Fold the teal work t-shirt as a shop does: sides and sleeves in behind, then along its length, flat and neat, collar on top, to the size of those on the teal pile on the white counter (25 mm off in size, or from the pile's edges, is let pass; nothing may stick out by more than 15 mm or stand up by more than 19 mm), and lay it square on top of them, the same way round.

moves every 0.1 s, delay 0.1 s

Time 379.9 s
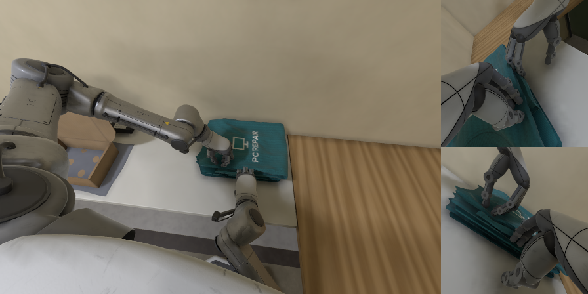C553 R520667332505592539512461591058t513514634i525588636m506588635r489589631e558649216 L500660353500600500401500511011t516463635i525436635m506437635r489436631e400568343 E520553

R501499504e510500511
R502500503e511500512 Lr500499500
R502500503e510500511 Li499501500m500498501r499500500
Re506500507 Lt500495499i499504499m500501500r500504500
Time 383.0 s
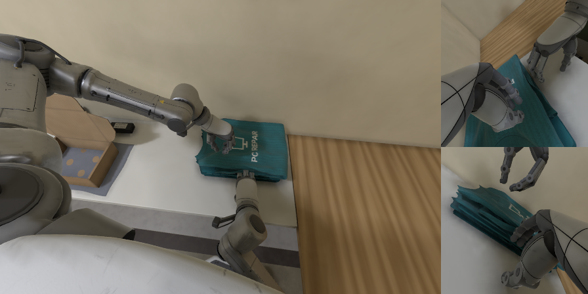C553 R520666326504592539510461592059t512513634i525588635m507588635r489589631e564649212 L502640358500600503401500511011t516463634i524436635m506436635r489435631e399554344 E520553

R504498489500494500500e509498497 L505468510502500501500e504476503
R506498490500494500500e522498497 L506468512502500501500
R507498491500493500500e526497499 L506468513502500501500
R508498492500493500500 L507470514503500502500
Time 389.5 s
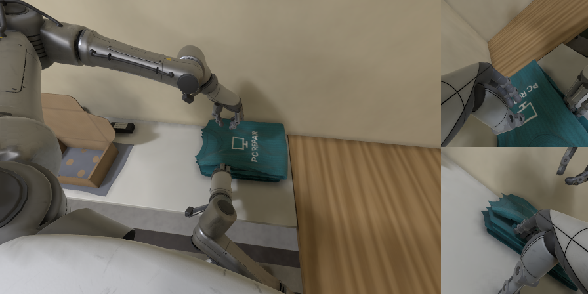C553 R499668331503595530508470595104t509490633i525613635m506613635r488613632e556648232 L506625367498600502401498511019t516467634i525432635m506431635r489431631e404544346 E520553

Rm500500501 L496528487495500499500
L497528487496500499500
L497528487496500500500
L497526488496500500500
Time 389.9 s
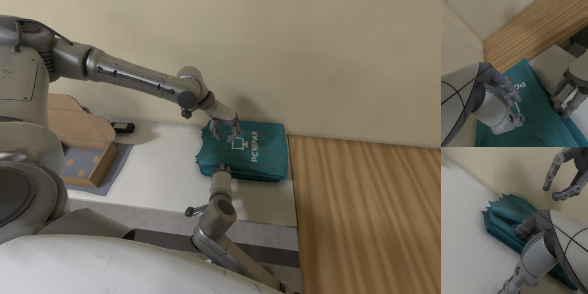C553 R499668331503595530508470595104t509490633i525613635m506613636r488613632e556648231 L504638362500600495401500511019t516467634i525432635m506431635r489431631e404552346 E520553

L498524489497500501500e505513502
Rm500499500 L499522490497500501500e505512502
L499519492497500500500e503511501
L499517493498500500500e503509501
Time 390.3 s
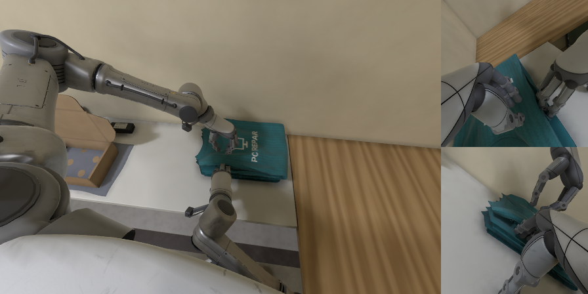C553 R499668331503595530508470595104t509490633i525613635m506613636r488613632e556648232 L503649357499599489401500511019t516467634i525432635m506431635r489431631e405557347 E520553

L499515494e504509501
Rm500499499 L500514495
L500512496
R500500498 L500511496
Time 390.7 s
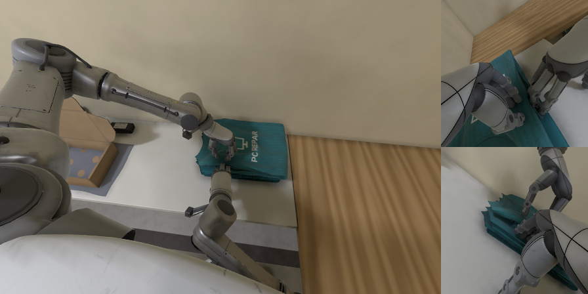C553 R499668331503595530508470595104t509490633i525613635m506612635r488613632e556648231 L502656356499599488401500511019t516467634i525432635m506431635r489431631e406561347 E520553

R500500497 L501509498t500497500i500501500m500501500r500503500
L501507499t501491498i500504499m500503499r500505500
R501499498 L500506499t501486496i499507498m500504498
R501499498m500500501 L500506498t500490497i500505499m500503499r500503500
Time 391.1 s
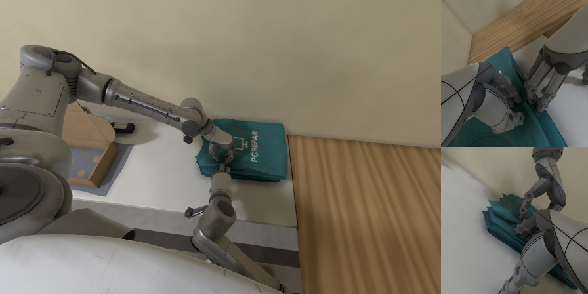C553 R499668331503595530508470595104t509490633i525613635m506613635r488613632e556648231 L503659355499599488401500511012t517462633i524434634m506433635r489435631e407564347 E520553

L500504498t499498500i500501500m500501500r500502500
L500503498t498505502i500498501m500500501
Lt498506502i500498501r500502500
L499502499
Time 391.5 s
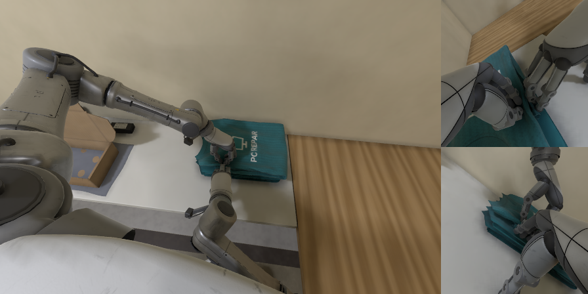C553 R499668331503595530508470595104t509490633i525613635m506613635r488613632e556648231 L503661355499599489401501511006t517459632i524436634m506436634r489437631e407565347 E520553

Lt499504501
Lt499504501i501498500
Lt499504501
Li500498501
Lt499504501
hold
Rm500499500
L499501499t499504501
L500498499
L500495498
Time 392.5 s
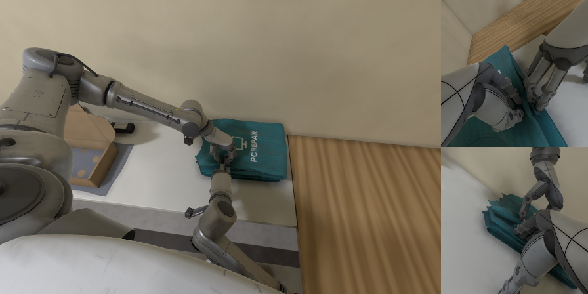C553 R499668331503595530508470595104t509490633i525613635m506613635r488613632e556648231 L503660355499599489401501511010t517461633i524435635m506436634r489438631e407564347 E520553

L500492498m500499501r500501500
L500489499
L501487499
R500499494 L501484500
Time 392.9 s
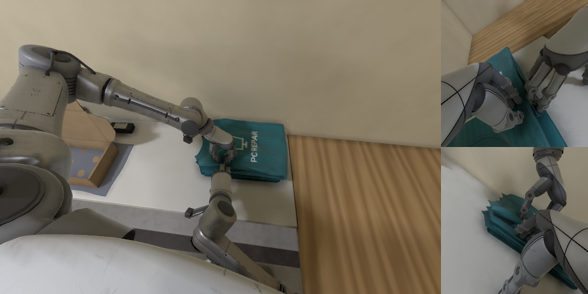C553 R499668331503595530508470595104t509490633i525613635m506612635r488613632e556648231 L503657355499599488401500511013t516464634i524434635m506435635r489439631e406562347 E520553

R499499488 L502481501501500500500
R499499484 L502479503503500500500t499503500i501497500m500497500r500492500
R500499483 L502477505503500500500
R502499484500499500500 L502473506503500500500i500498500
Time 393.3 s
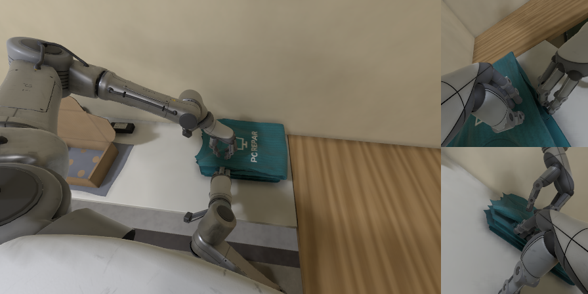C553 R499668327503595530508470595104t509490633i525613635m506612635r488613632e556649228 L503650356499600490401500511015t516465634i525434635m506434635r489437631e404558346 E520553

R505498487501497500500 L503471507504500500500
R508498489502495500500m500501500 L504470508505500500500e498481500
R512498489502495500500 L504468509505500500500e500479500
R516498489503495500500 L504467511504500500500
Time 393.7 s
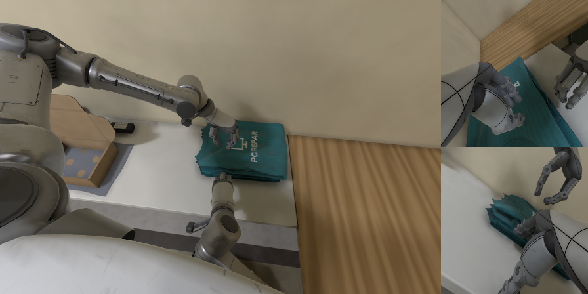C553 R501667321502595531504469595104t509490633i525613635m506612635r488613632e561649223 L504638360499600496401500511019t516467634i525432635m506432635r489431631e403551346 E520553

R520497489503495501500e531498491 L505468511504500501500
R524497490502495501500 L505470511505500501500
R526496492502495500500 L505470512505500501500
R527497493503496500500 L505472512504500502500
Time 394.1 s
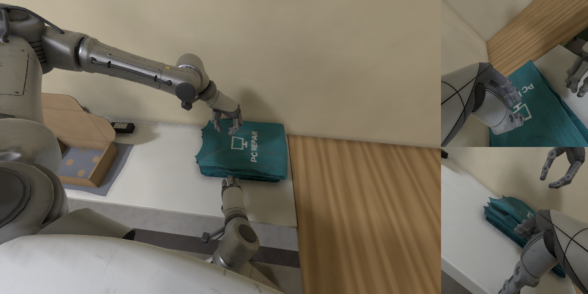C553 R509666317498594535497465594104t509490633i525613635m506613635r488613632e573648218 L505625366499600503401498511019t516467634i525432635m506432635r489431631e403543346 E520553

R527497493503496500500 L505475511504500502500
R526497494502496500500e532491494 L505478509503500501500
R524497496501497500500e530491497 L505481508503500500500
R516498497501498500500 L503487506
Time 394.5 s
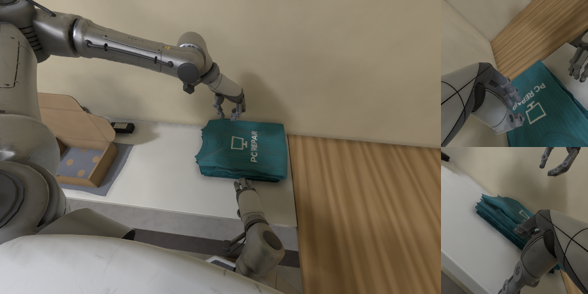C553 R520665315496592538491462592104t509490633i525613635m506613635r488613632e587645214 L507614372497600509401496511019t516467634i525432635m506432635r489431631e404538346 E520553

R507499498
hold
hold
hold
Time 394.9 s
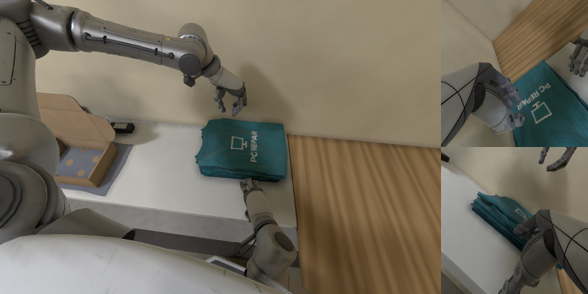C553 R524664315495592539489461591104t509490633i525613635m506613635r488613632e592643213 L508611373497599510401496511019t516467634i525432635m506432635r489431631e404536346 E520553

hold
R510494498499501500500 L504505499t500501500i500499500m500499500r500499500
R519489498498502500500 L507510499
R525486499497503500500 L508514500
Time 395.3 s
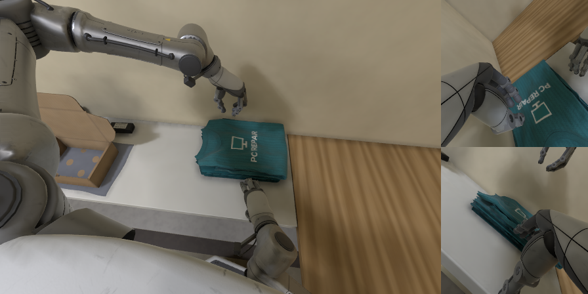C553 R527663314496593538490462592104t509490633i525613635m506613635r488613632e595643213 L509612374497599510401496511020t516468634i525431635m506431635r489430631e406538347 E520553

R527486500497503500500 L509515500500500499500
R528485501497503499500e520491506 L509518501499500499500e511510506
R528485502497503499500e520491509 L509520501499500499500
R529486504496504500500e519491509 L511521500499500499500
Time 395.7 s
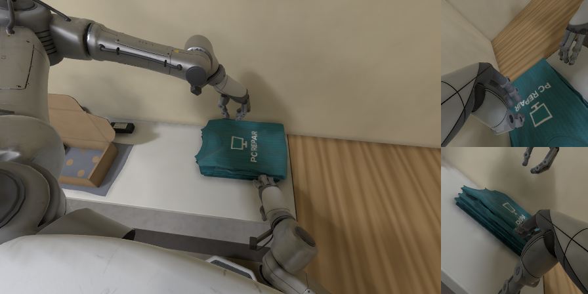C553 R538657315498594533494466594104t509490633i525613635m506613635r488613632e602639214 L512620374497600509401497511021t516468634i525431635m506431635r489430631e410543350 E520553

R530487505496504500500e518491510 L511522501499500499500
R528489507495504499500e517491511 L511523501
R528491509495505499500e515491514 L510523500500500498500
R529493514496505500500e515490516 L510523501499500498500
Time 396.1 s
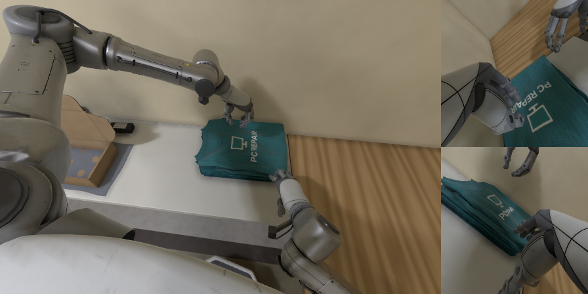C553 R549653317499596528498472596104t509490633i525613635m506613635r488613632e608636217 L516629375498600507401498511021t516468634i525431635m506431635r489430631e414548351 E520553

R529494520496505500500e515490520 L511524500
R529495527495505500500e514489527 L511524501499500499500
R530496533495505500500 L510523501
R528496537495505500500 L509522501
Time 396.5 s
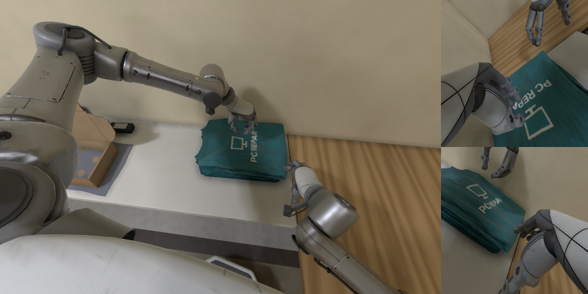C553 R563651328501598520507480598104t509490633i525613635m506613635r488613632e615630229 L522641376501600505401500511021t516468634i525431635m506431635r489430631e420557354 E520553

R525496540495505500500 L508521500499500500500
R521497541495505500500 L507518500
R517497541496505500500e501488540 L507517500
R512498540497504500500 L505515499500500500500
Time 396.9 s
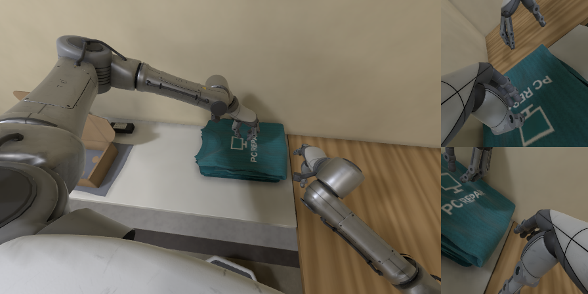C553 R573650345501599511514489598104t509490633i525613635m506613635r488613632e617626245 L525650376500600504401500511021t516468634i525431635m506431635r489430631e425563354 E520553

R509500540497503500500 L504513499
R507503541498503500500 L502511499500500500500
R506505541498503500500 L501511499
R505508538498502500500 L500510499
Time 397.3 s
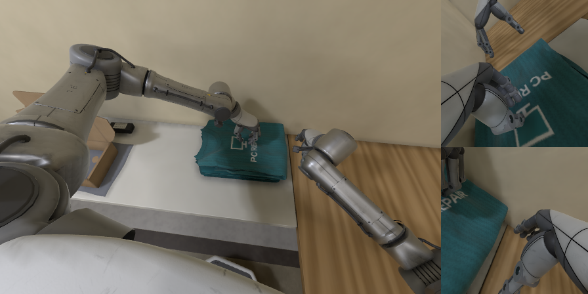C553 R577651363501600506519494598104t509490633i525613635m506613635r488613632e613621260 L527656376500600503401500511021t516468634i525431635m506431635r489430631e427567354 E520553

R505509535499502500500 L500508499
R504510530499502500500 L500506498
R503511524499502500500e489492521 L500505498
R501513517500502500500 L500504498
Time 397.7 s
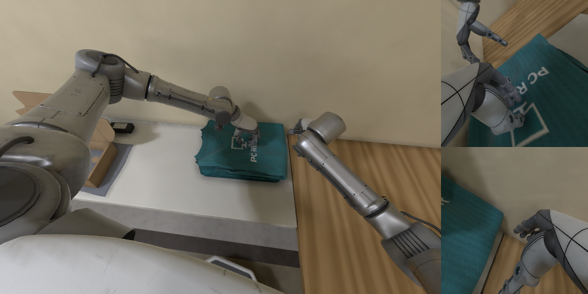C553 R580655377501600502522498598104t509490633i525613635m506613635r488613632e607618271 L527660376500600503401500511021t516468634i525431635m506431635r489430631e428569353 E520553

R499516513 L500503498
R497519509 L500502498t500500501
R495519506500500500500 L500502499m500499501
R496513503
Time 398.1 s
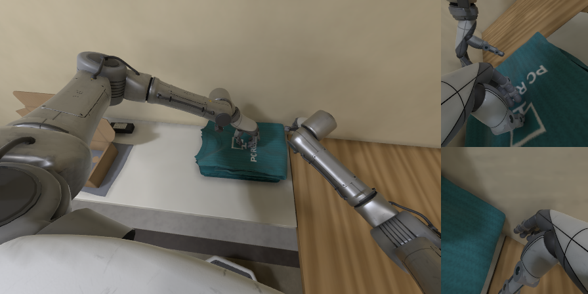C553 R579663383500600502523498597104t509490633i525613635m506613635r488613632e603619274 L527661376501600503401500511021t515468634i524431635m506431635r489430631e428570353 E520553

Li501499501
hold
Li501498501
hold
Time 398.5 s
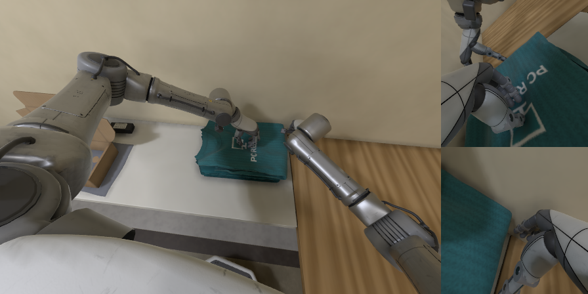C553 R578665384501600502523498597104t509490633i525613635m506613635r488613632e602619275 L527660377501600503401500511021t515468635i525432636m506431635r489430631e428570354 E520553

L500501498
Li500497500
L502500498m500498501
L503500498
L504500498
L504500498t500500499i500497501
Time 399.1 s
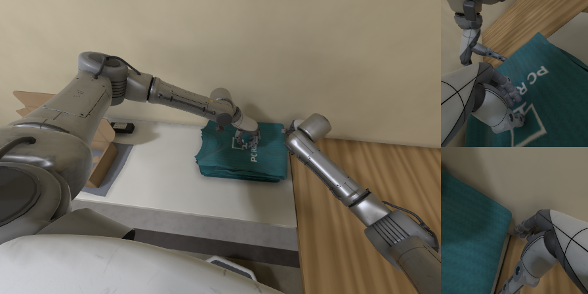C553 R578665384501600502523498597104t509490633i525613635m506613635r488613632e602619274 L528660376500600503401500511022t515469635i525431635m506431636r489430631e429570354 E520553

L505501498
L505501498t500499499e509499502
Le508499502
L502500498i500496501
